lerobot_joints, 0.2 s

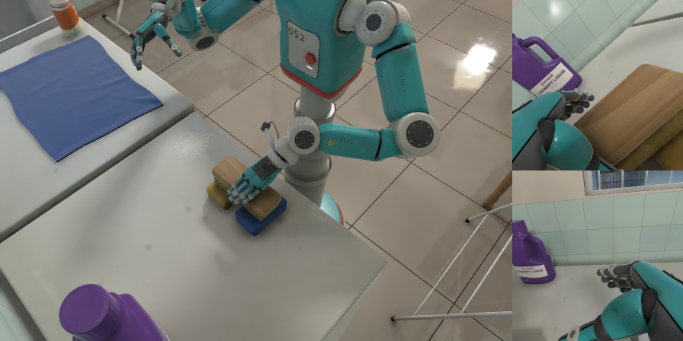R joints 40 31 -1 129 51 -87 76, 377 -116 262, 31 79 -53, 94 -34 4, 63, tips 10 -8 81, 14 69 82, 3 70 83, -8 70 80, -19 69 68. L joints 35 51 -48 118 26 -55 62, 380 114 67, 20 -29 -94, -98 2 -21, 63, tips 10 14 78, 14 -77 78, 2 -77 79, -8 -77 76, -19 -75 63. Torso joints 386. Camera 671 448 729, -41 -43 -81, -70 71 -2
{"right_j1.pos": 39.7, "right_j2.pos": 31.3, "right_j3.pos": -0.7, "right_j4.pos": 129.1, "right_j5.pos": 50.6, "right_j6.pos": -87.5, "right_j7.pos": 76.0, "right_grip.pos": 100, "right_thumb_x.pos": 9.8, "right_thumb_y.pos": -7.6, "right_thumb_z.pos": 81.3, "right_index_x.pos": 13.9, "right_index_y.pos": 69.4, "right_index_z.pos": 82.1, "right_middle_x.pos": 2.6, "right_middle_y.pos": 69.8, "right_middle_z.pos": 82.7, "right_ring_x.pos": -8.3, "right_ring_y.pos": 70.1, "right_ring_z.pos": 80.3, "right_little_x.pos": -18.6, "right_little_y.pos": 68.6, "right_little_z.pos": 67.6, "left_j1.pos": 35.3, "left_j2.pos": 51.2, "left_j3.pos": -47.5, "left_j4.pos": 117.8, "left_j5.pos": 25.5, "left_j6.pos": -54.8, "left_j7.pos": 62.0, "left_grip.pos": 100, "left_thumb_x.pos": 10.0, "left_thumb_y.pos": 13.9, "left_thumb_z.pos": 77.9, "left_index_x.pos": 14.0, "left_index_y.pos": -76.5, "left_index_z.pos": 78.2, "left_middle_x.pos": 2.2, "left_middle_y.pos": -77.0, "left_middle_z.pos": 79.0, "left_ring_x.pos": -8.1, "left_ring_y.pos": -76.9, "left_ring_z.pos": 76.4, "left_little_x.pos": -18.8, "left_little_y.pos": -74.9, "left_little_z.pos": 63.1, "t1.pos": 385.8}

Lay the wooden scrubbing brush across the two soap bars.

{"right_j1.pos": 39.7, "right_j2.pos": 31.3, "right_j3.pos": -0.7, "right_j4.pos": 129.1, "right_j5.pos": 50.6, "right_j6.pos": -87.5, "right_j7.pos": 76.0, "right_grip.pos": 100, "right_thumb_x.pos": 9.8, "right_thumb_y.pos": -7.6, "right_thumb_z.pos": 81.3, "right_index_x.pos": 13.9, "right_index_y.pos": 69.4, "right_index_z.pos": 82.1, "right_middle_x.pos": 2.6, "right_middle_y.pos": 69.8, "right_middle_z.pos": 82.7, "right_ring_x.pos": -8.3, "right_ring_y.pos": 70.0, "right_ring_z.pos": 80.3, "right_little_x.pos": -18.6, "right_little_y.pos": 68.6, "right_little_z.pos": 67.6, "left_j1.pos": 37.3, "left_j2.pos": 53.2, "left_j3.pos": -46.1, "left_j4.pos": 121.1, "left_j5.pos": 29.0, "left_j6.pos": -57.8, "left_j7.pos": 61.9, "left_grip.pos": 100, "left_thumb_x.pos": 9.9, "left_thumb_y.pos": 14.0, "left_thumb_z.pos": 77.7, "left_index_x.pos": 14.1, "left_index_y.pos": -76.4, "left_index_z.pos": 77.4, "left_middle_x.pos": 2.3, "left_middle_y.pos": -77.7, "left_middle_z.pos": 78.9, "left_ring_x.pos": -8.1, "left_ring_y.pos": -76.9, "left_ring_z.pos": 76.3, "left_little_x.pos": -18.9, "left_little_y.pos": -74.9, "left_little_z.pos": 63.3, "t1.pos": 385.9}
